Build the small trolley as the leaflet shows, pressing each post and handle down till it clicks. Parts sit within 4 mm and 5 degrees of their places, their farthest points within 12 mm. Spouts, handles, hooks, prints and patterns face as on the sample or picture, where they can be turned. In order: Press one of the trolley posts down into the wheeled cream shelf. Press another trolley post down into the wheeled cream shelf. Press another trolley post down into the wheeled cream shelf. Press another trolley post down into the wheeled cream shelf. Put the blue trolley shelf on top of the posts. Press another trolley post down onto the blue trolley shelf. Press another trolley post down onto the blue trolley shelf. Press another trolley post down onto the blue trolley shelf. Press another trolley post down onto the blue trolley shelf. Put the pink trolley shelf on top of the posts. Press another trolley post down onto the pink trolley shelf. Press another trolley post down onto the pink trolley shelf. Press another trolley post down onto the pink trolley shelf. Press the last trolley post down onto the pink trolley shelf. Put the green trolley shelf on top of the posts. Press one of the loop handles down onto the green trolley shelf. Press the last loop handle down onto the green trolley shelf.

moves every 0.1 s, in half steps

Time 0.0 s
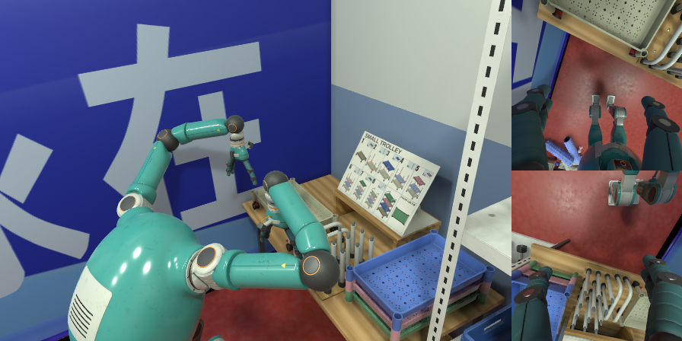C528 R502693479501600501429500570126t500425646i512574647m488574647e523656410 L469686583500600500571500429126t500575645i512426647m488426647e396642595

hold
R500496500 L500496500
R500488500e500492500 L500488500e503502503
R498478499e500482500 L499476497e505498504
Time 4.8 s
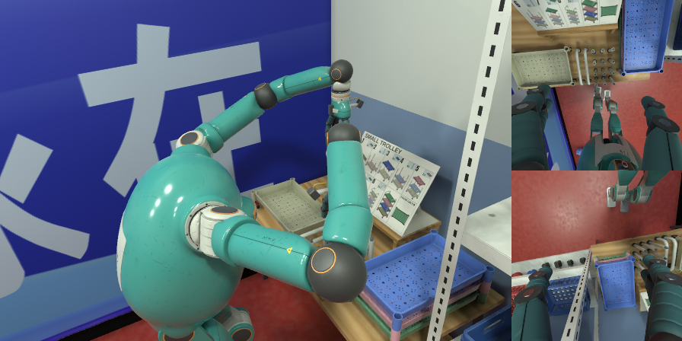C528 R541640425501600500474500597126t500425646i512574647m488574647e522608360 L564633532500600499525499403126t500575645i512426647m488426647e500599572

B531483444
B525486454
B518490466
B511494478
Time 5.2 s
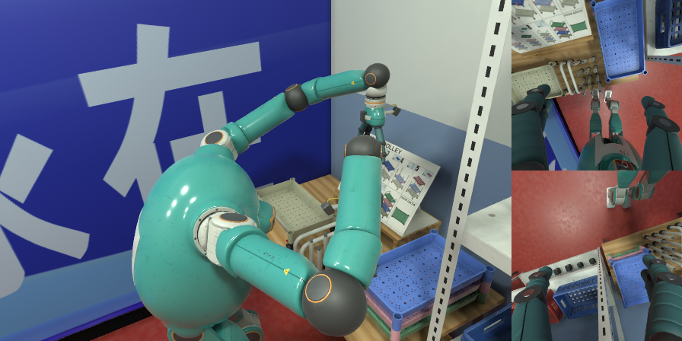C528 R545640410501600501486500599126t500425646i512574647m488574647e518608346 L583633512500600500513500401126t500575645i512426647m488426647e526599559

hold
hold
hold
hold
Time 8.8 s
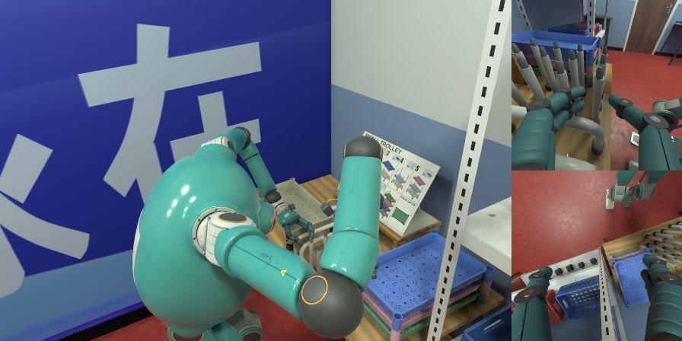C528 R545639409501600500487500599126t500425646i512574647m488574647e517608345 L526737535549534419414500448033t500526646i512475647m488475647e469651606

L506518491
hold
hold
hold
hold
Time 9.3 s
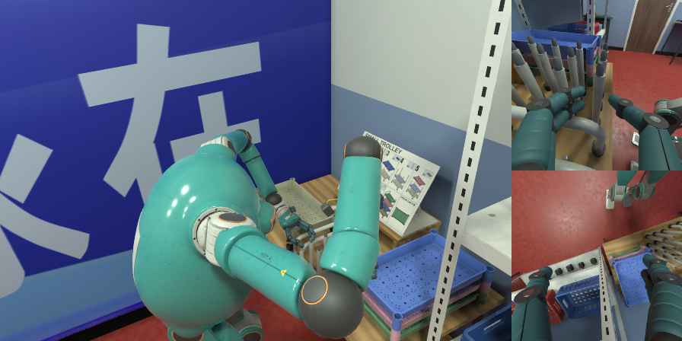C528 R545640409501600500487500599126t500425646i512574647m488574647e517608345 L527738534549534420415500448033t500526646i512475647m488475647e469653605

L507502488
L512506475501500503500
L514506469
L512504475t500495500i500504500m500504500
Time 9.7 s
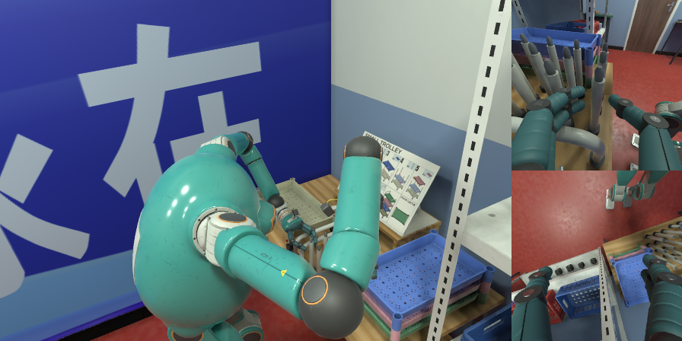C528 R545640409501600500487500599126t500425646i512574647m488574647e517608345 L529739529549535420415499448033t500526646i512475647m488475647e471656604

L508502484t500488500i500512500m500512500
L505500493t500496499i500503499m500503499
Lt500497500i500502500m500502500
L500500500t500499500i500501500m500501500
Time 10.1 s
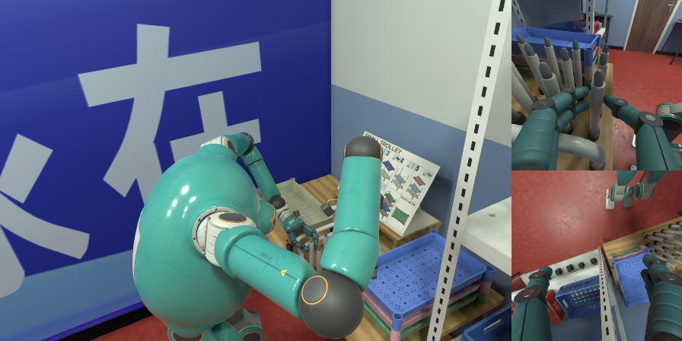C528 R545640409501600500487500599126t500425646i512574647m488574647e517608345 L530739528549535420415500448020t500519645i512481646m488481646e472657603

L500500500t500493498i500505499m500505499
Lt500497500i500503500m500503500
Lt500498500i500501500m500501500
Lt500495499i500504499m500504499
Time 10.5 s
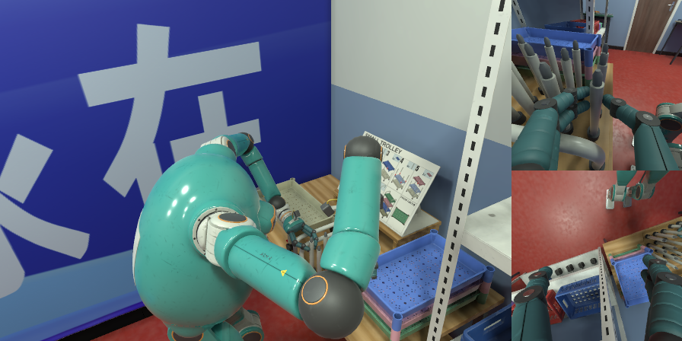C528 R545640409501600500487500599126t500425646i512574647m488574647e517608345 L530739527549535420415500448016t500516645i512483647m488483647e472657603

Lt500490496i500508497m500508497
Lt500490496i500509497m500509497
L500496500t500489496i500509497m500510497
L500480500
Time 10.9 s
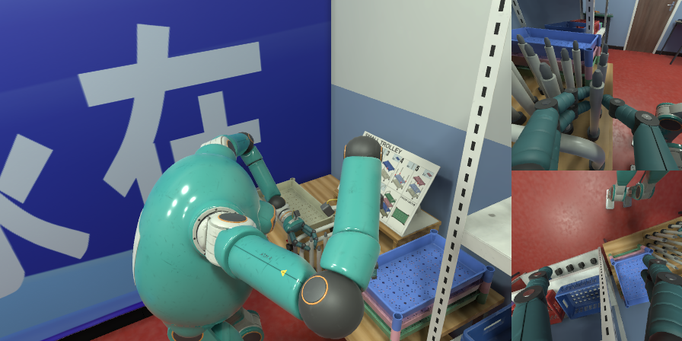C528 R545640409501600500487500599126t500425646i512574647m488574647e517608345 L530739528549535420415500448013t500514645i512485646m488484646e472656603

L500460500
L500440500
L502422501
L507408505497498501500
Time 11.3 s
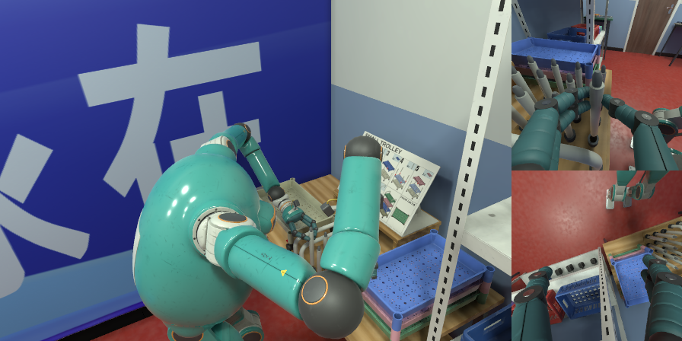C528 R545639409501600500487500599126t500425646i512574647m488574647e517608345 L530725528549535420415500448013t500514645i512485646m488484646e470647606

L513402511495492502500
L516406530493484502500
L515418555493478502500
L512438580496470500500
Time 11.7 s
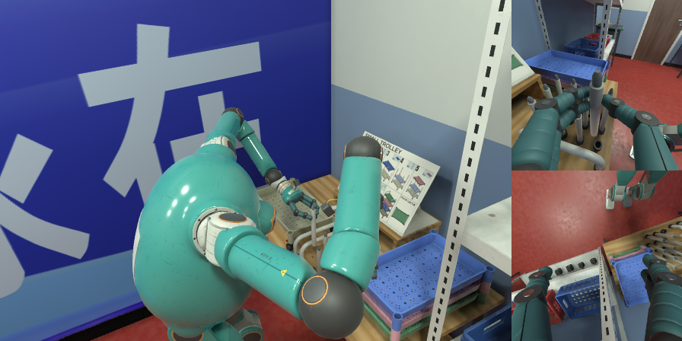C528 R545640409501600500487500599126t500425646i512574647m488574647e517608345 L534706537558533426422496437013t500514645i512485646m488484646e464630609

L510458596497464501500
L507478604498462499500
L505490607498462499500
L503500608498462499500
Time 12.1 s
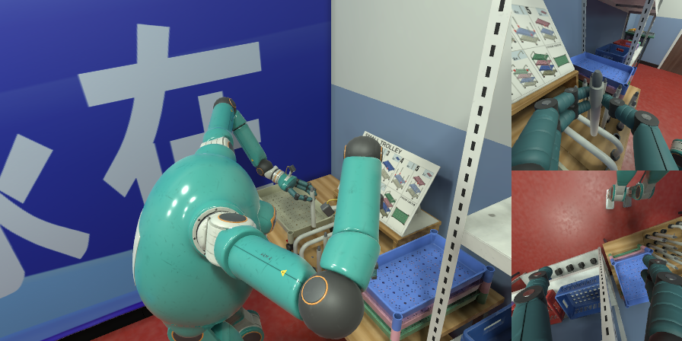C528 R545640409501600500487500599126t500425646i512574647m488574647e517608345 L536701559577532444443495418013t500514645i512485646m488484646e457618608

L503506608500462500500
L501510608500460500500
L501512608500460500500
L499516607500460500500
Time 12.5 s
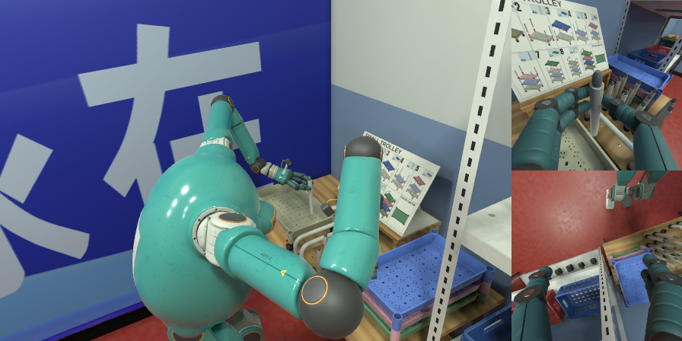C528 R545640409501600500487500599126t500425646i512574647m488574647e517608345 L537703583589532468468495405013t500514645i512485646m488484646e455615607

L499516607500462500500
L496516608502462501500
L496514608502460501500
L495512606502460501500
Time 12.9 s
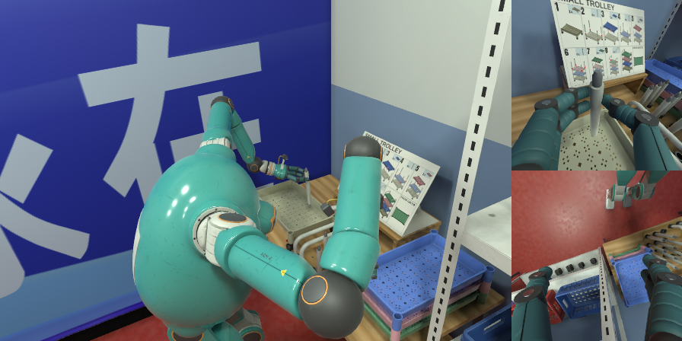C528 R545640409501600500487500599126t500425646i512574647m488574647e517608345 L536706607594533495496496400013t500514645i512485646m488484646e455617608

L495510606500462500500
L494508607500462500500
L492506609501460503500
L490502608501460503500
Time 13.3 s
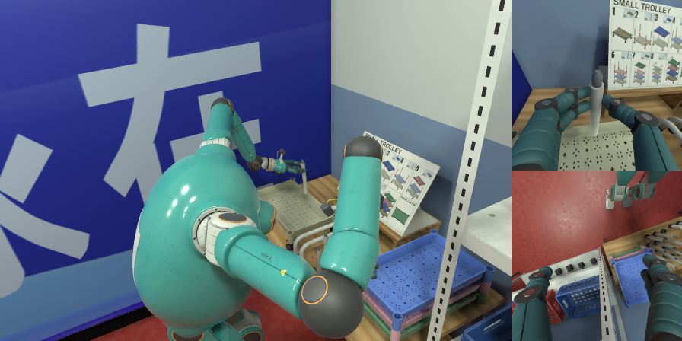C528 R545639409501600500487500599126t500425646i512574647m488574647e517608345 L535708631592533522524496403013t500514645i512485646m488484646e455619608

L488500607501462503500
L488500607502462501500
L486498606502460501500e510510502
L484494601503462503500e513504501
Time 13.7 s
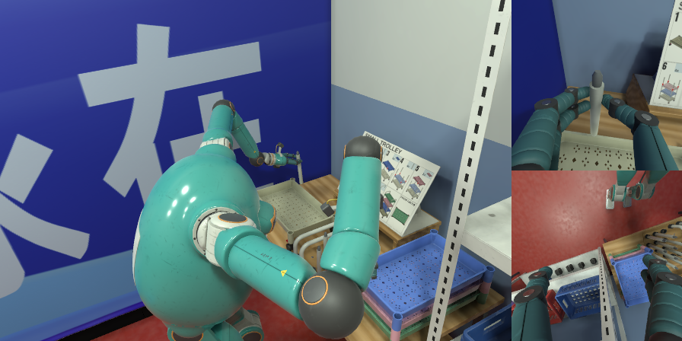C528 R545640409501600500487500599126t500425646i512574647m488574647e517608345 L532708655582534547550497414013t500514645i512485646m488484646e456621608

L484490597503464503500
L483494592501466503500
L484506580501470503500
L491518550502480501500
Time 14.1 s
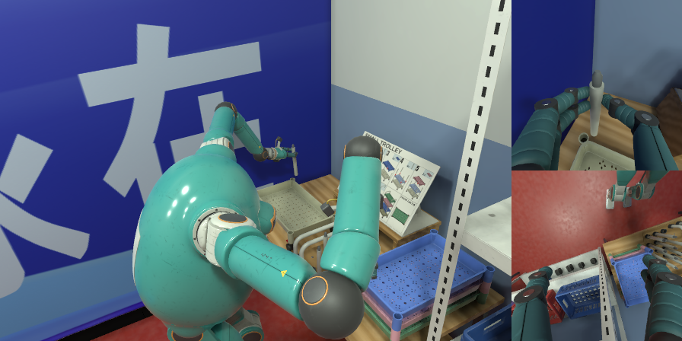C528 R545639409501600500487500599126t500425646i512574647m488574647e517608345 L528708673568534564569500427013t500514645i512485646m488484646e458623609

L496526522500490500500
L498520506500496500500
hold
hold
hold
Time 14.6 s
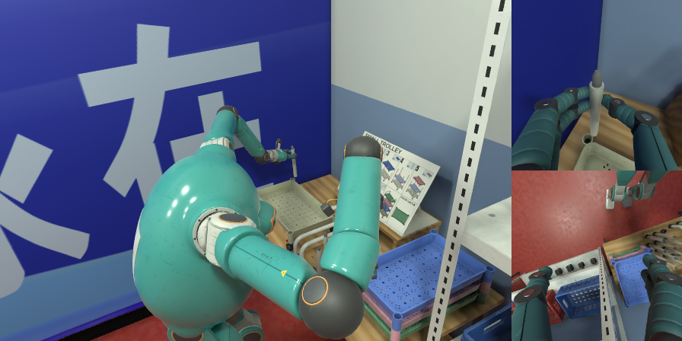C528 R545639409501600500487500599126t500425646i512574647m488574647e517608345 L527711675567534566571500429013t500514645i512485646m488484646e459628609

L494504504499500504500
L486508509498500506500
L483508511495500507500
L486510509495500507500
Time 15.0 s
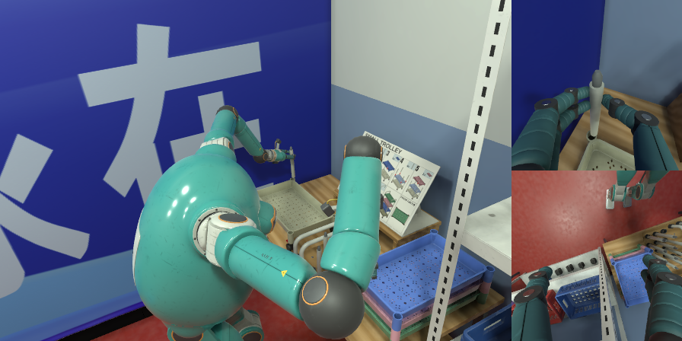C528 R545640409501600500487500599126t500425646i512574647m488574647e517608345 L525712676565538566571501429013t500514645i512485646m488484646e458627609

L493512508
L499520504
L501522503
L502524501
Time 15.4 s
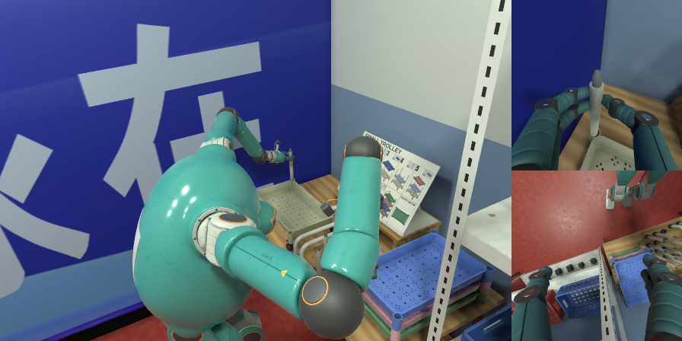C528 R545640409501600500487500599126t500425646i512574647m488574647e517608345 L524716678565539565571501429012t500514645i512485646m488485646e459630609

L502526501
L500524500
L500516500
hold
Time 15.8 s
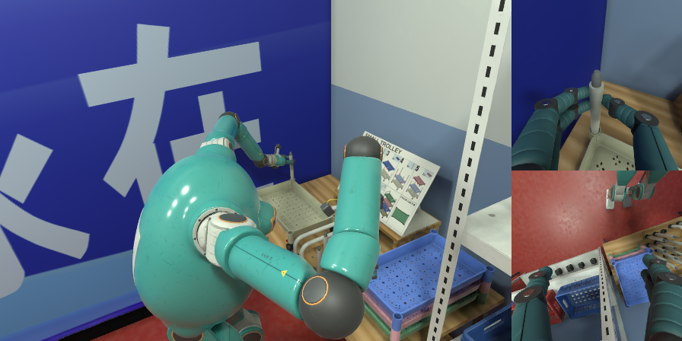C528 R545640409501600500487500599126t500425646i512574647m488574647e517608345 L524721678565539565571501429012t500514645i512485646m488485646e459635609

hold
hold
L501510498t500479490i500516494m500517493
L499520497t500467479i500526487m500527486
L497528497497500501500t500463473i500531483m500532482
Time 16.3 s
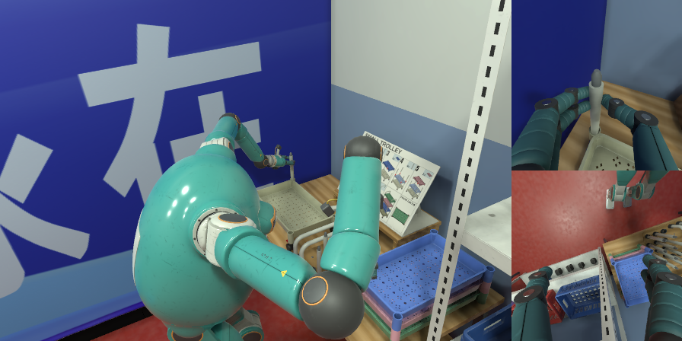C528 R545639409501600500487500599126t500425646i512574647m488574647e517608345 L525721678565539566571501429011t500513645i512485646m488485646e460636609

L497536492494502504500i500531483
L495546490491502505500i500532483
L494554487491500507500m500532483
L494554489491500507500t500464475
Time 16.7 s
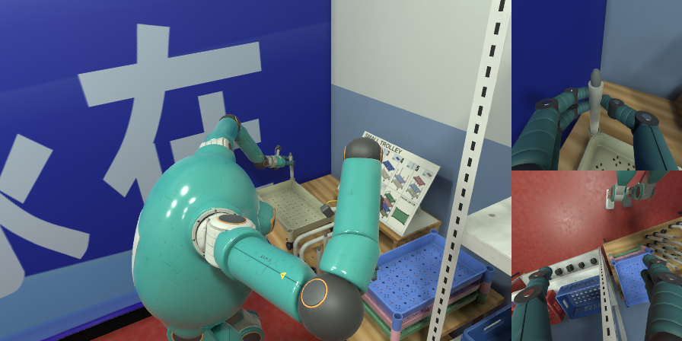C528 R545640408501600501487500599126t500425646i512574647m488574647e517608345 L525722678565539566571501429010t500512643i512485646m488485646e460638609

hold
hold
hold
L497528492495500502500t500480490i500517493m500517493
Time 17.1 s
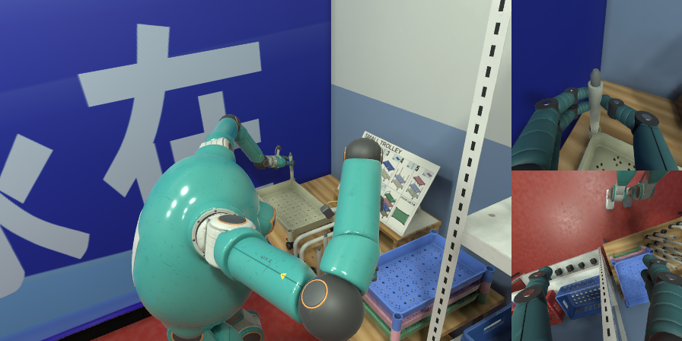C528 R545640408501600501487500599126t500425646i512574647m488574647e518608345 L525722678565539566571502429010t500512643i512485646m488485646e460638609

L499506497497500501500t500501500i500501500m500501500
L497502501498500499500t500501500i500499500m500499500
L499502504t500501500i500497500m500497500
Lt500501499i500496500m500496500
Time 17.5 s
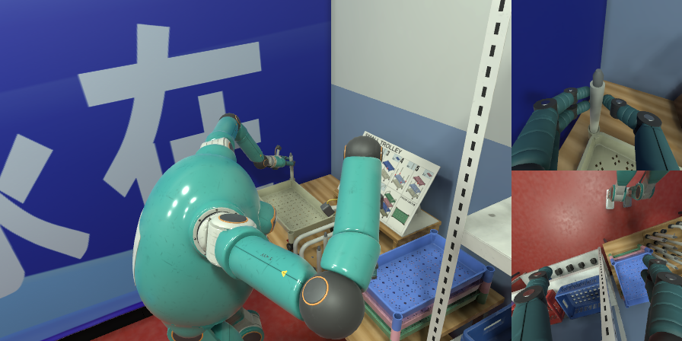C528 R545639409501600500487500599126t500425646i512574647m488574647e518609345 L525722677565539565571501429016t500516644i512483646m488483646e460636609

L496500499t500507500i500492500m500492500
L482492485t500510501
L467486463i500494500
L462486438500504500500
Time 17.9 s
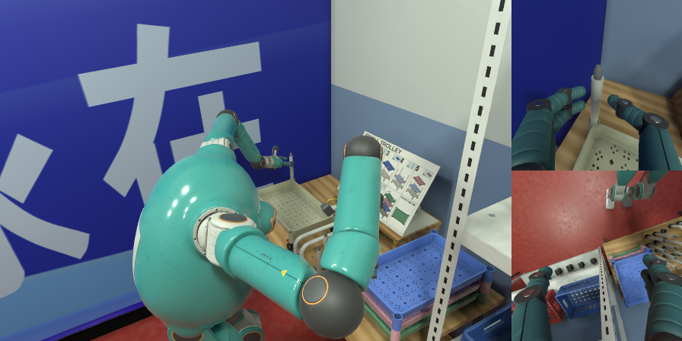C528 R545639409501600500487500599126t500425646i512574647m488574647e518608345 L520720672565539565571501429032t500525645i512476646m488476646e458632609

L469494419500510500500
L489506408500516500500
L509518400500520500500
L519524398498522499500
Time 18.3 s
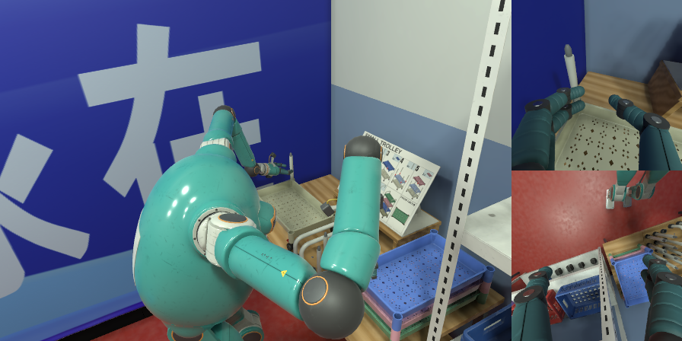C528 R545639409501600500487500599126t500425646i512574647m488574647e517608345 L519722652572539557562501421034t500526645i512475646m488475646e455627609

L519522398498524499500
L517522397499524497500
L516522399501522498500
L516520399501520498500e506524500
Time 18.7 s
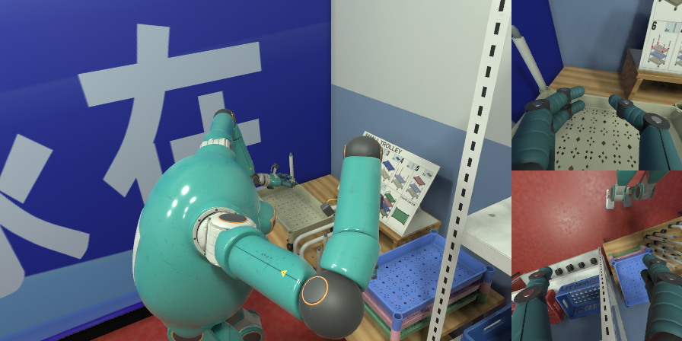C528 R545639409501600500487500599126t500425646i512574647m488574647e517608345 L522726629581539544548500412034t500526645i512475646m488475646e455631609

L514516398499520497500e511522500
L510514397499522497500e504524500
L507512395499522497500e498526499
L505510394499524497500e503526499
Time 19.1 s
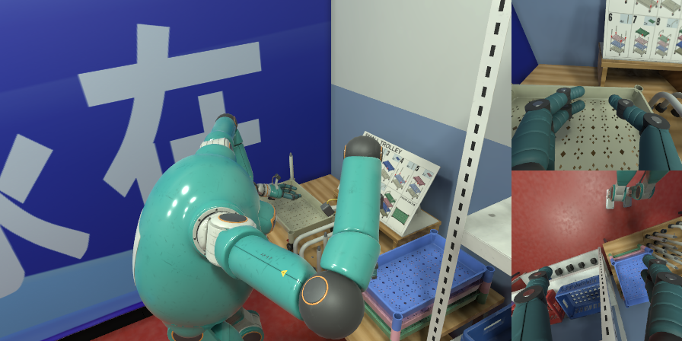C528 R545639409501600500487500599126t500425646i512574647m488574647e517608345 L525729607587537531534499406034t500526645i512475646m488475646e456636609

L504506396501526498500
L502508396501528498500
L500506397501530498500
L500508397500532500500
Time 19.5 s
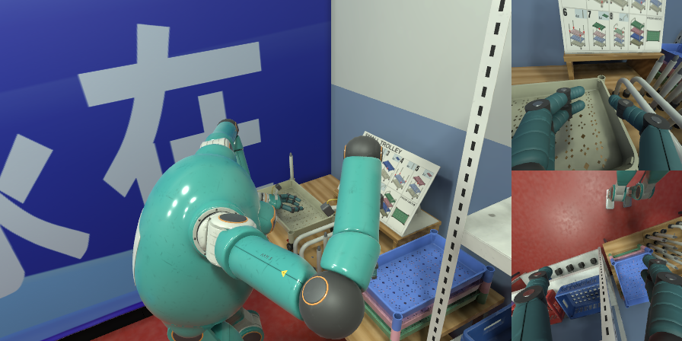C528 R545639409501600500487500599126t500425646i512574647m488574647e518608345 L525730584592536512514499401034t500526645i512475646m488475646e457642608

L500506397500532500500
L500506395499534497500
L500506397499534497500
L500506397501534498500
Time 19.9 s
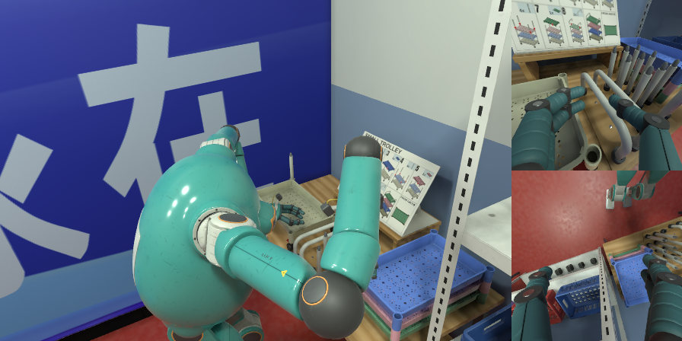C528 R545639409501600500487500599126t500425646i512574647m488574647e517608345 L525731561593535490489499401034t500526645i512475646m488475646e458648607

L500506395500534500500e518530492
L502506397500534500500e523530492
L503506398501534498500e523532490
L501506399501534498500e524532488
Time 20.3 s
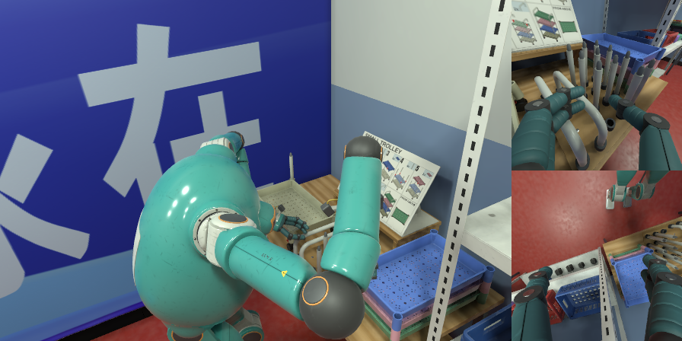C528 R545639409501600500487500599126t500425646i512574647m488574647e518609345 L525733538588534467465500406034t500526645i512475646m488475646e462655606

L502506402500534500500
L507516412500528500500
L513526428500520500500
L516530455500512500500
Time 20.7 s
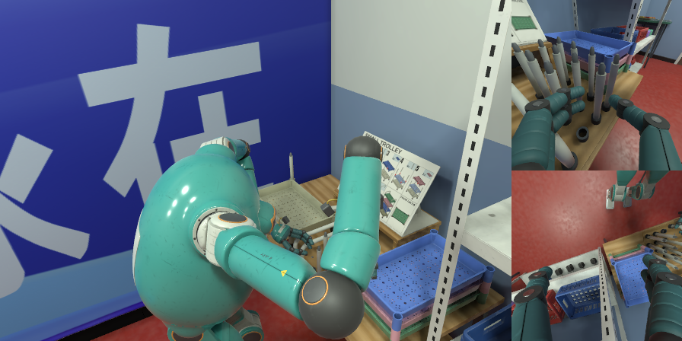C528 R545640409501600500487500599126t500425646i512574647m488574647e517608345 L527737520581534452449500414034t500526645i512475646m488475646e467664602

L515526478
L509516493500502500500
hold
hold
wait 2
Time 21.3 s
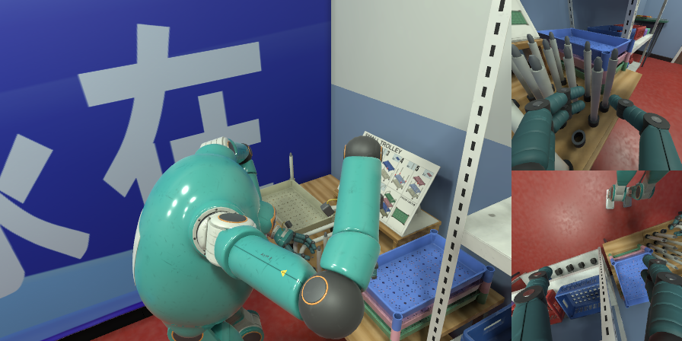C528 R545639409501600500487500599126t500425646i512574647m488574647e517608345 L528740519580534451448500415034t500526645i512475646m488475646e469667600

L514500492
L528498483
L533498481
L530500484t500497500i500503500m500503500
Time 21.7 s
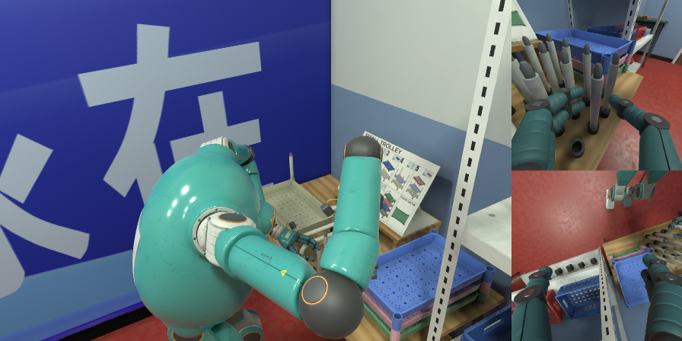C528 R545640409501600500487500599126t500425646i512574647m488574647e517608345 L533739516580534451448500415034t500526645i512475646m488475646e471669598

L519500490t500489500i500511500m500511500
L508500497
Lt500499500i500501500m500501500
Lt500495499i500504499m500503499
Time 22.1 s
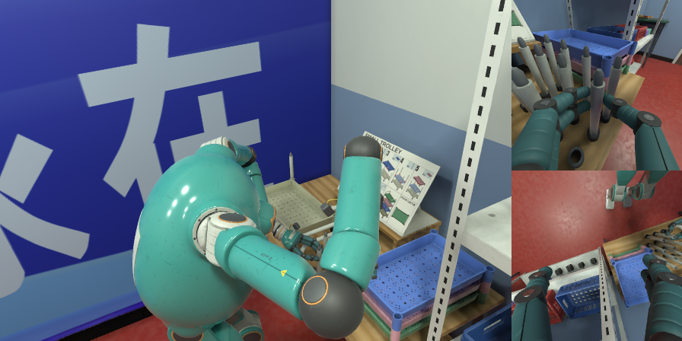C528 R545639409501600500487500599126t500425646i512574647m488574647e517608345 L535739515580534451448500415017t500518645i512483646m488483646e473670597

Lt500491497i500507498m500507498
Lt500488495i500510497m500510497
Lt500490496
hold
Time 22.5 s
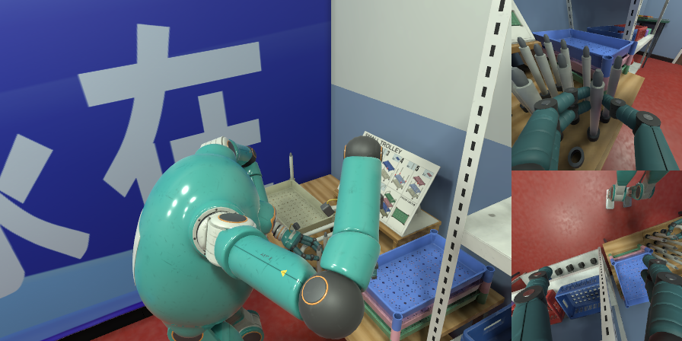C528 R545640409501600500487500599126t500425646i512574647m488574647e517608345 L535739515580534451448500415013t500515644i512485646m488485646e473670597

hold
L500482500
L500462500
L495440502e503460520
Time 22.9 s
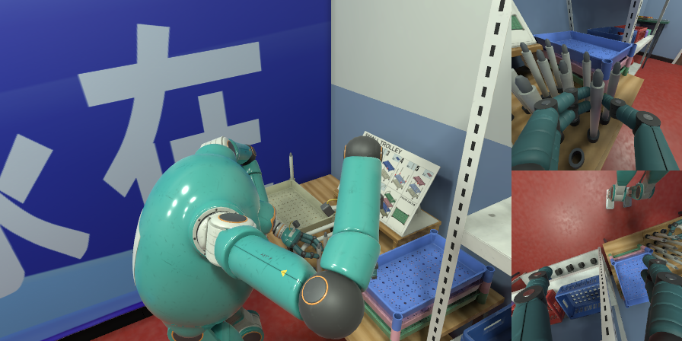C528 R545640409501600500487500599126t500425646i512574647m488574647e517608345 L535736515580534451448500415013t500515644i512485646m488485646e473668599

L484432507497500501500e497450525
L458452524496498500500
L432478542493496502500
L415498557491492501500
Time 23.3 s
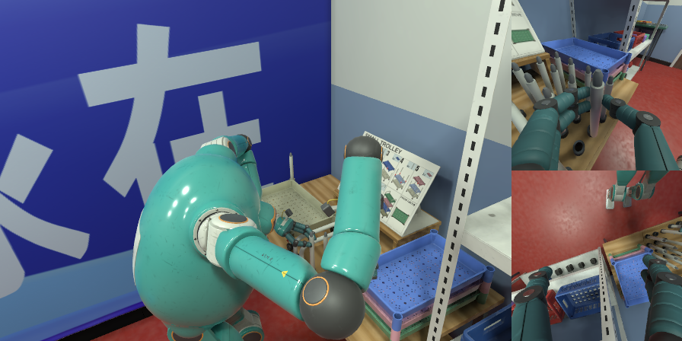C528 R545640409501600500487500599126t500425646i512574647m488574647e518609345 L527726520581534451449497414013t500515644i512485646m488485646e467657604

L416504566491490501500
L420504572491486501500
L429498577494484500500
L435494584496480500500
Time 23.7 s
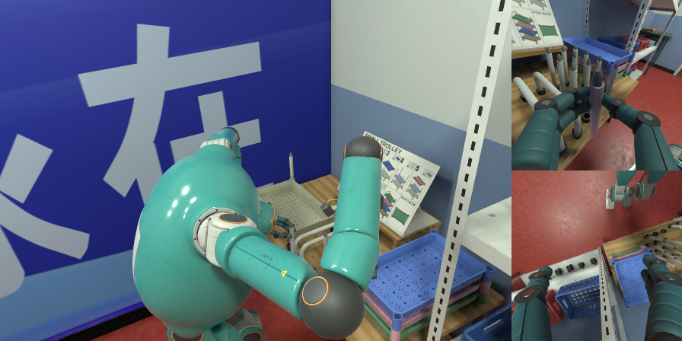C528 R545640409501600500487500599126t500425646i512574647m488574647e518609345 L510726535585532457458492410013t500515644i512485646m488485646e456649607

L442490589497476501500e477454508
L449486592499474502500e483454506
L456482595500474500500
L460480596500472500500
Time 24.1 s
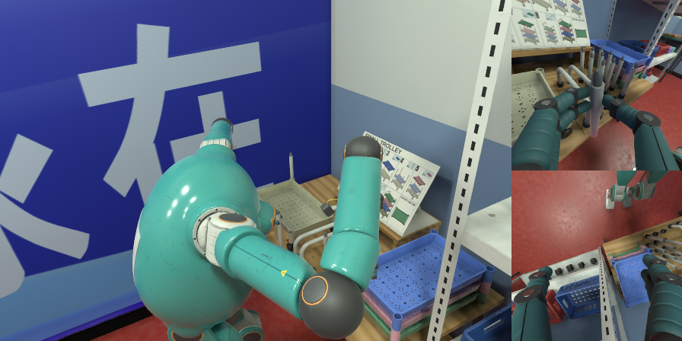C528 R545640409501600500487500599126t500425646i512574647m488574647e517608345 L499722555591532473474490404013t500515644i512485646m488485646e451639609

L466476596502470501500
L470476598503468503500
L474474599504466501500
L478472599504466501500
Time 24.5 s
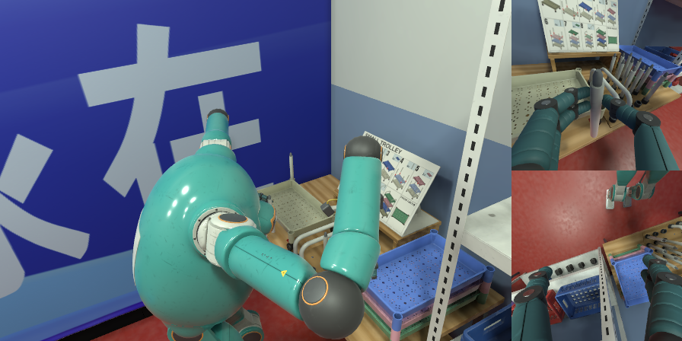C528 R545640409501600500487500599126t500425646i512574647m488574647e517608345 L492717577594534494497492400013t500515644i512485646m488485646e448629609

L480472600504466501500
L480472600504466501500
L478474599504466501500
L478474599504466501500
